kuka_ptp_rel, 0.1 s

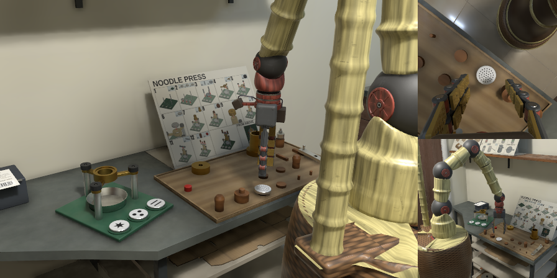R joints 2 7 41 106 1 26 125, 470 -14 899, -1 1 -100, -79 61 1, 66. Torso joints 261. Base. Camera -429 566 1372, 85 -39 -35, -41 -91 1

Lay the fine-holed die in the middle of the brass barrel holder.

; hold
